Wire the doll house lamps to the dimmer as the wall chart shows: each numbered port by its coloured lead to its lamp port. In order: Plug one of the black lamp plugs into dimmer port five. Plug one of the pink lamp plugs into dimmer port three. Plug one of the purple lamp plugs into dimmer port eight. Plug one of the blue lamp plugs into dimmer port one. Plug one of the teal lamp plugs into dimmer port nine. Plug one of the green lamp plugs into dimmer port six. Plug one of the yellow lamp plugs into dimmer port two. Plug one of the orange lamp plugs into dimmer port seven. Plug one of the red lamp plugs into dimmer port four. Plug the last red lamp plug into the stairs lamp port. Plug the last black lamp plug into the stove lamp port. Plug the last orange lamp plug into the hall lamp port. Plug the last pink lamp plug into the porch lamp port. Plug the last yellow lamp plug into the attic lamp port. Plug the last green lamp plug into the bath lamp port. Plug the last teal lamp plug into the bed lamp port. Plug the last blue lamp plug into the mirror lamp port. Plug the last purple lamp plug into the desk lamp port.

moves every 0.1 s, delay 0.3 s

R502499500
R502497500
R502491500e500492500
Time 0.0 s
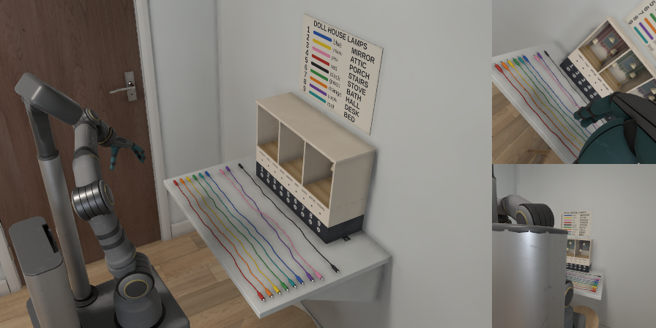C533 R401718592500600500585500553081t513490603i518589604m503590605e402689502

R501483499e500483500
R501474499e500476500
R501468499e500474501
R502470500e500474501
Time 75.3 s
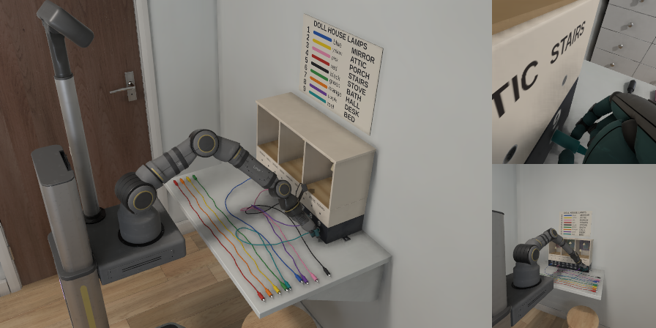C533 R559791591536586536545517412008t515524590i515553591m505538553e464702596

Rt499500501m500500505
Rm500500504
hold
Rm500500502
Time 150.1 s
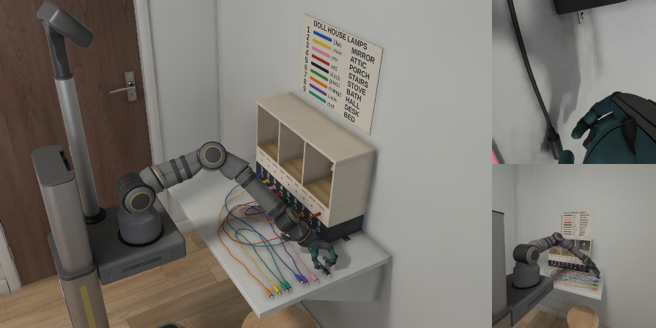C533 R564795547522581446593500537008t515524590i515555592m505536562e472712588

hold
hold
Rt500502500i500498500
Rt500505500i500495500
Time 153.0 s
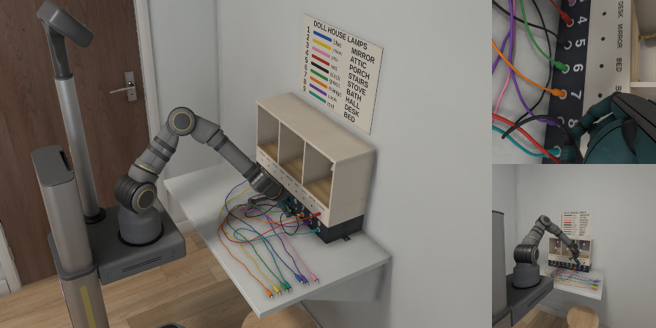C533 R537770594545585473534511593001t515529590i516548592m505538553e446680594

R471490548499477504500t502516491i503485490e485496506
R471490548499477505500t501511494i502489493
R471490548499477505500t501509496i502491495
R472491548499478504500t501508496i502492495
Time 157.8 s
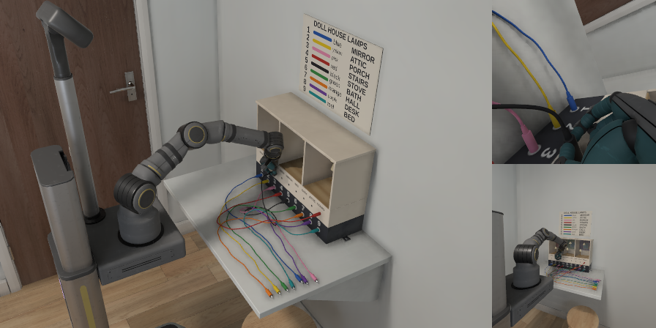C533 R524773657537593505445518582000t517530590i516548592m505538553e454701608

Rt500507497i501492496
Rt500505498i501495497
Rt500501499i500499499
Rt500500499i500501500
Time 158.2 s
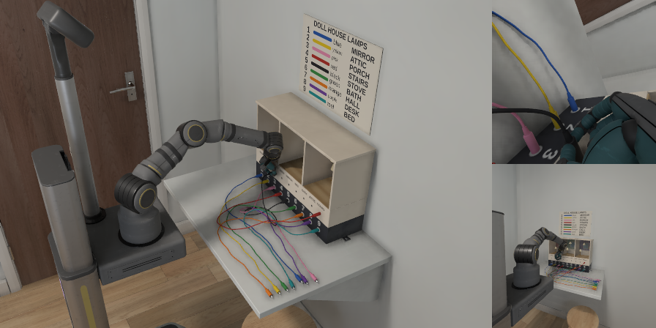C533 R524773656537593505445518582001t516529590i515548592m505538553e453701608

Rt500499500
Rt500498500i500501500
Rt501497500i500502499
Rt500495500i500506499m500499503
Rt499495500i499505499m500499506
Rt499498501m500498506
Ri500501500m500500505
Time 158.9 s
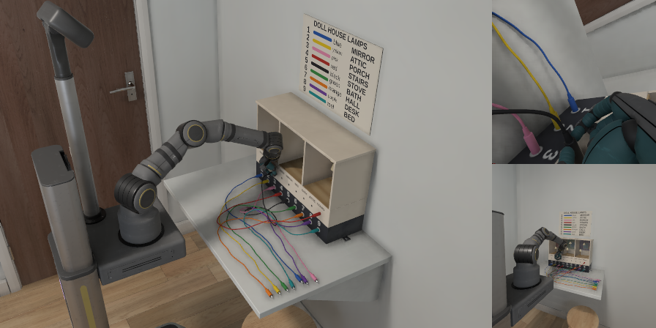C533 R524773656537593505445518582006t516526590i515552592m505537553e453701608

Rt499501500i500499500m500500504
Ri500499500m500501503
hold
Rm500500501
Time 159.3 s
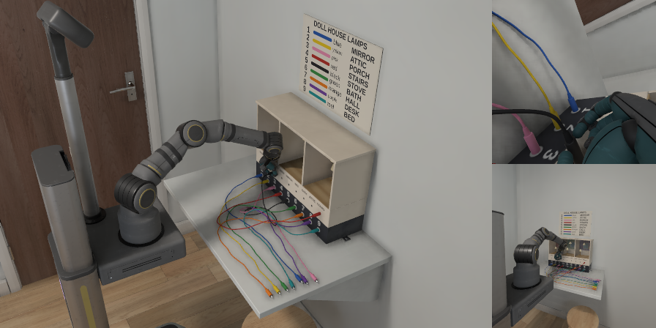C533 R524773656537593505445518582010t515524591i515555591m505536560e453701608

Rm500500501
hold
R499495497500501500500
R495484492501502500500
R491475483501506499500
R488474468503512497500
R488479456503517496500
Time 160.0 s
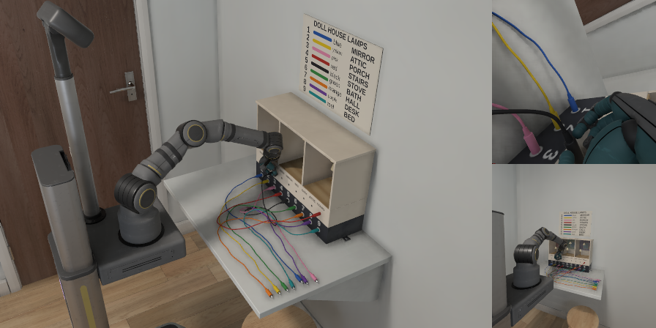C533 R524772656537593505446518582009t514524590i515555591m505536562e452699608

R489484448504520495500
R491489444504522495500
R494494441504522495500
R498499439504522495500
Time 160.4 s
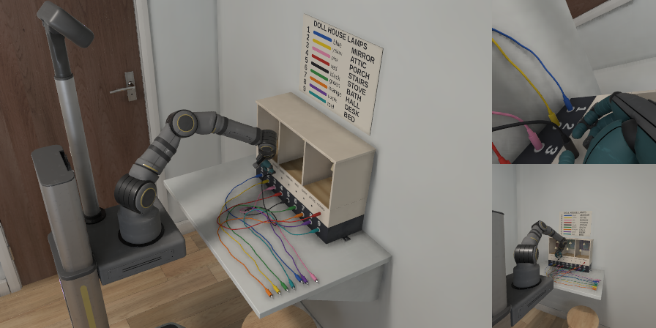C533 R520764645541591502459516590009t514524590i515555591m505536562e443684603

R503503437503522495500
R505507436503522495500
R507509436504522495500e499490483
R507510436504522495500
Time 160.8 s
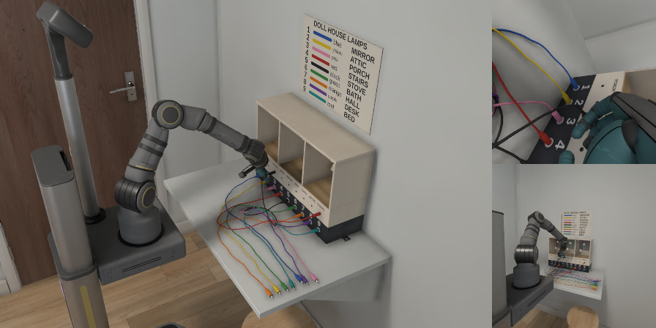C533 R518762624547588495486513598009t514524590i515555591m505536562e436674593

R508510436504521495500
R508510435503521495500
R508509435504522495500
R508509436504522495500
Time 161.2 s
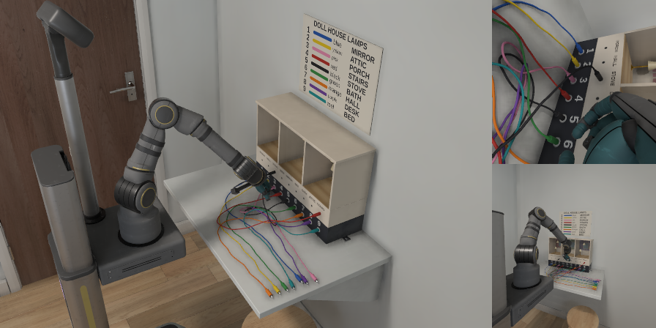C533 R520765601550585487513508599009t514524590i515555591m505536562e437671587

R508509436504522495500e516508498
R508509436504521494500
R508509436504521494500
R508509436504522494500
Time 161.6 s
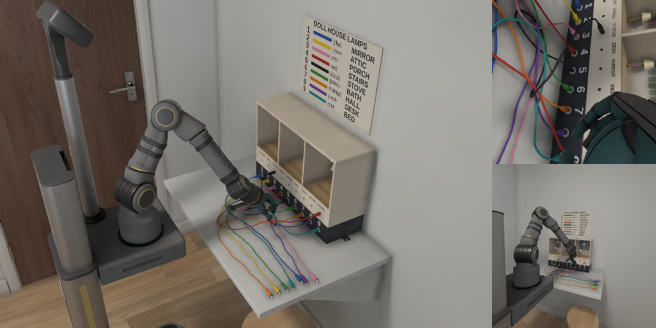C533 R523768578551583478538501592009t514524590i515555591m505536562e441672584

R507511436503522495500
R504513438503521495500
R498517442503520495500e529522494
R492522447504520495500
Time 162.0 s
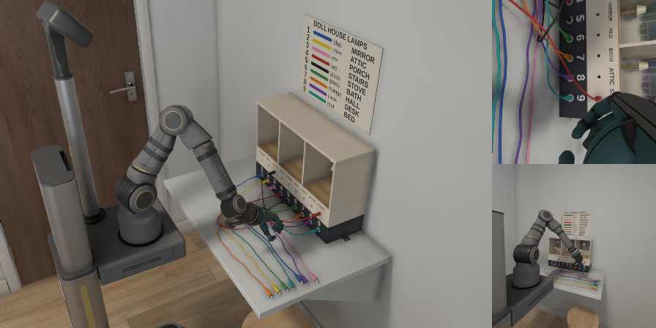C533 R525771556549581469561493579009t514524590i515555591m505536562e450677583

R485527453503519495500
R481529460503516496500
R481528467502513496500
R484523475502510497500
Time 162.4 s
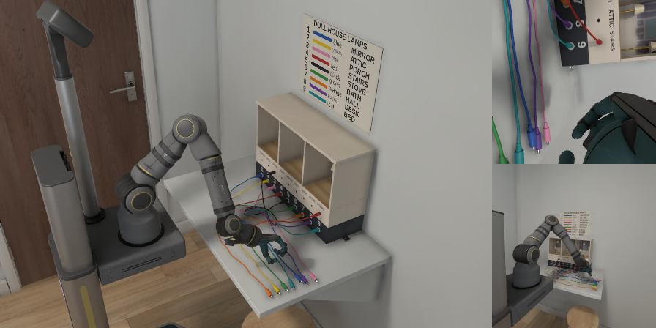C533 R524778535545580461578486561009t514524590i515555591m505536562e460685580

R490514485501507499500
R495506494500503500500
hold
hold
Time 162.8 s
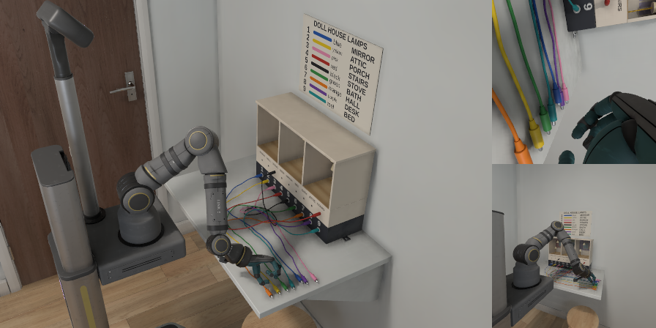C533 R517788523542580456586481547009t514524590i515555591m505536562e467692576

hold
R500510502
R499519504
R497522502
R495518500499500502500
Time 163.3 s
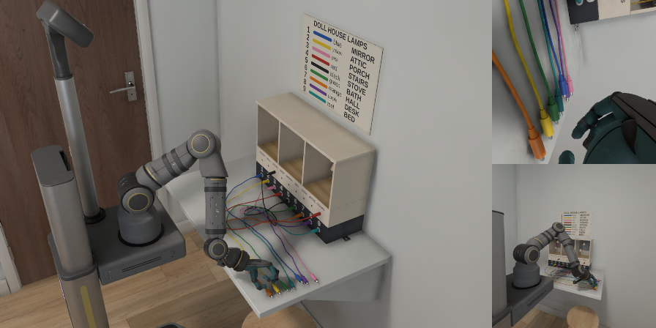C533 R517789523542579456586481547009t514524590i515555591m505536562e467693576

R493512497497500506500
R492508496495500510500
R493505496493500512500e496498511
R494505497493500512500
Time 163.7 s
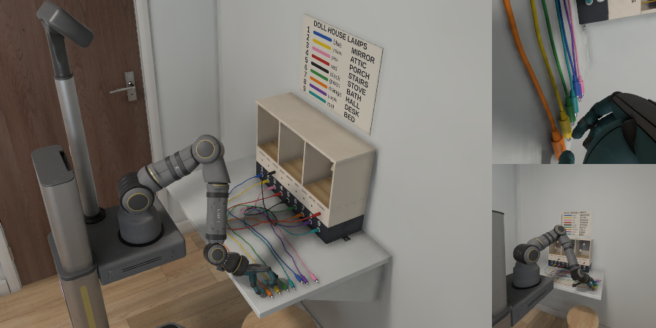C533 R515795524540580455587483547009t514524590i515555591m505536562e470698576

hold
R499502499498500504500
hold
hold
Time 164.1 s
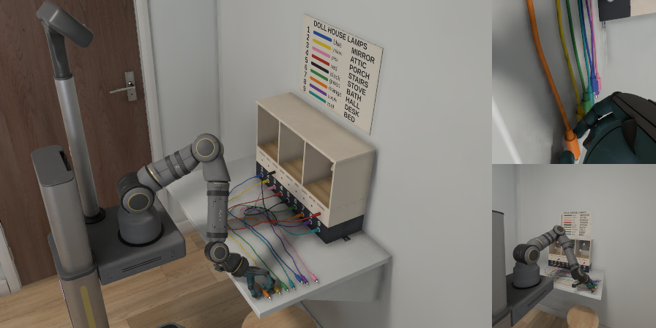C533 R513797522530581449588498548009t514524590i515555591m505536562e469697579

hold
hold
Rt501504501i501495501
hold
hold
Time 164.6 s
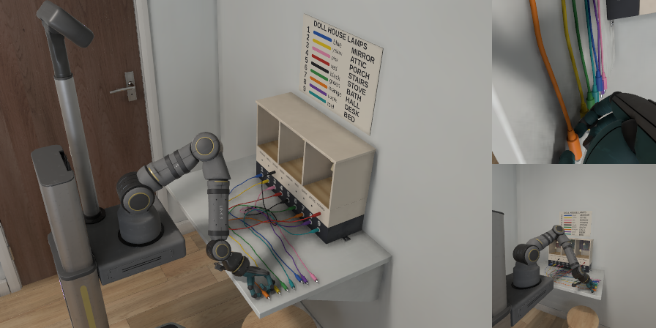C533 R513797522528581449588500548009t514524590i515555591m505536562e469697580

Ri500495500
Rt500502500i500495500
Rt500499500i500497500
Rt500503497i501494497m500500499
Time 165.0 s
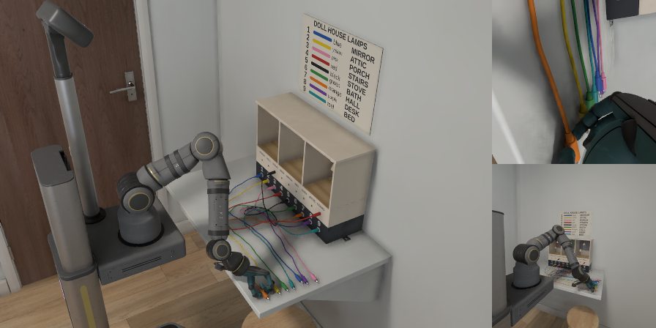C533 R513797522528581449588500548003t515528591i515551592m505536562e469697580

Rt501510494i502489493m500500497
Rt502515491i503485490
Rm500500497
R501495502500499500500t502516491i503484490m500500497
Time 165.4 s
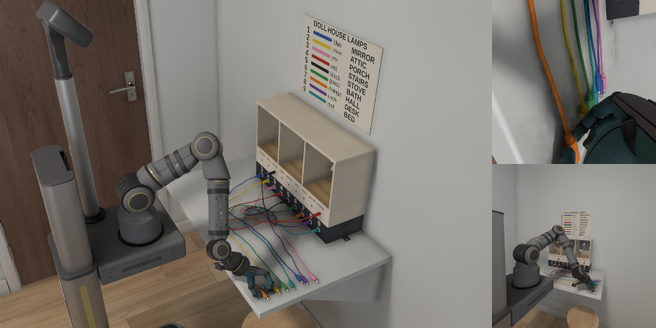C533 R513797522528581449588500548002t515528590i515549591m505536561e469697580

R504484505500498501500i503484490
R514472512500494501500t502514492i502485491m500500497
R525466522500490502500t501510495i501489494
R532464531501486502500t501507497i501492496m500500497
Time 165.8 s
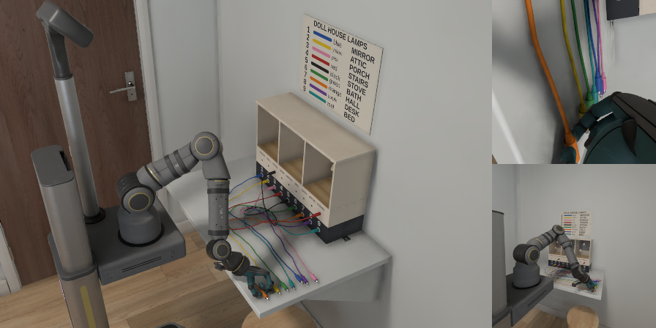C533 R513795522528581449587500549001t515528590i516548592m505537557e467695580

R533465537501484503500e478475502
R526468544500482503500m500500498
R515473551500481503500m500501498
R502479556499481503500
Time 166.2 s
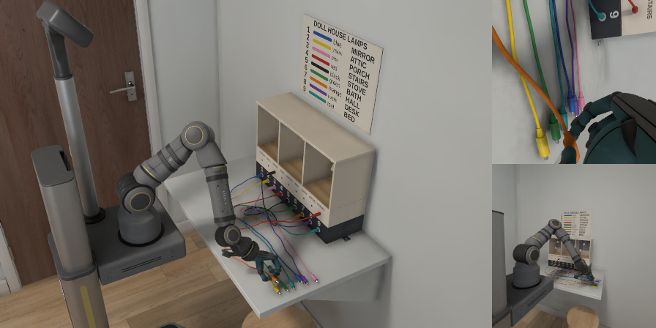C533 R523783532533582454579502561001t514528590i517548592m506537554e460685580

R492485559499481504500
R486489560499481504500
R483491560499480504500t501509496i501491495
R482491560499480504500t502511495i502490494e474486503
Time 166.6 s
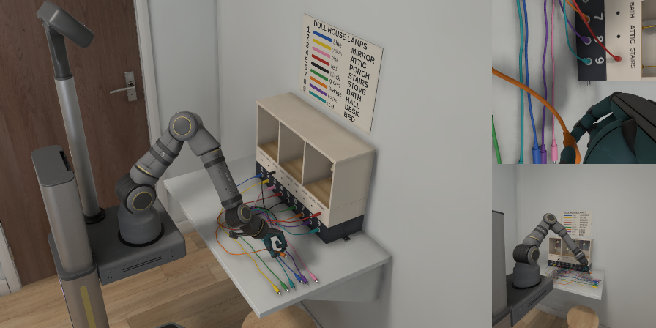C533 R526775551540583461563506577002t515528590i516548592m506538553e451677582

R482491560499480503500t502513493i503488492
R483491560499481504500t502514492i502487491
R483491560499481504500t502512493
R483491560499481504500t502508497i501491495
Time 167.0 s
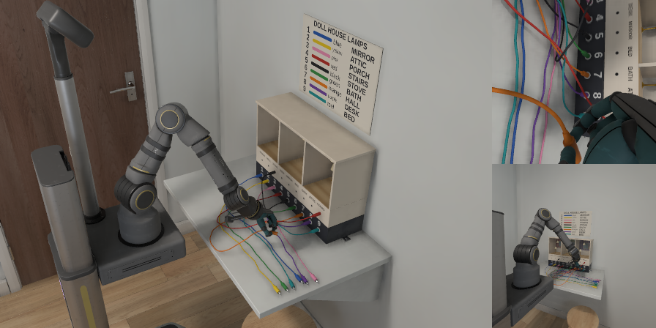C533 R519772576545584471540510591001t514529590i517548592m506538552e441671583

R483491560499481503500t501506497i501493496
R483491560499481503500
R483491559499481504500t501507497
R483491559499481504500
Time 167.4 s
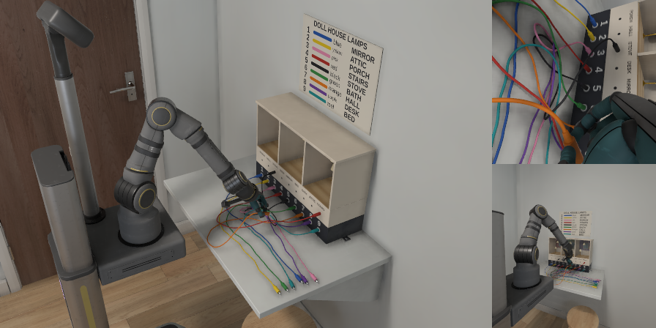C533 R514769594547586479520512597002t515528590i515548592m506538552e434668583

R483491559499481504500
R483491560499480504500e494505518
R483490560499480504500
R485492560499481503500
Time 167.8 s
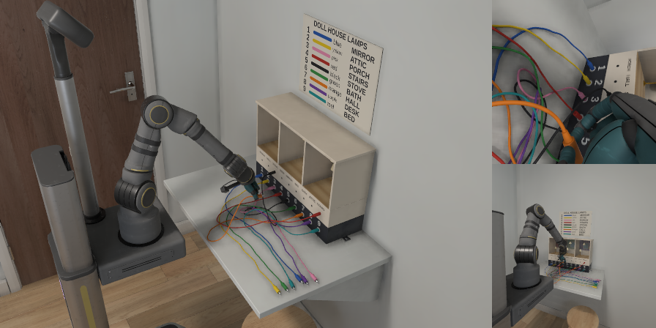C533 R508766616547588489497515599002t515528590i515548592m506538552e431668585

R489495559498482503500
R497500556499484503500t501508496i502492495
R505506552499486502500t501510495i502491494
R514512546499488501500t501512494i502489493
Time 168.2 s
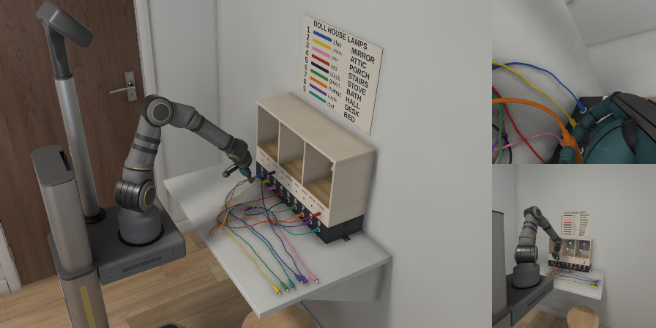C533 R503763637545589497473516595002t515528590i515548592m506538552e431672593

R520517541499490501500t501513493i502488492
R522519536500492501500t501515492i502486490
R522518531500494501500t502516491i502484489
R520514524500496500500
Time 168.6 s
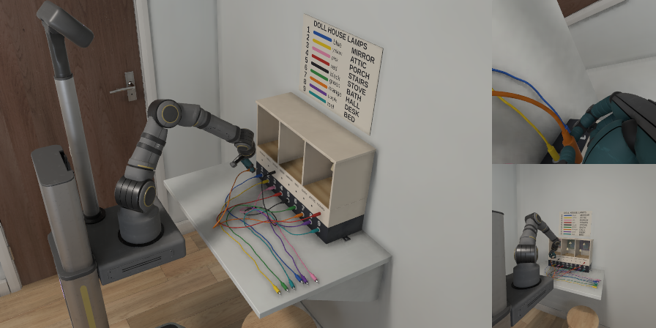C533 R506767655543590502458517589001t515529590i517548592m506538552e437681604

R516509516
R511505508
hold
R503500500t502514492i503486490
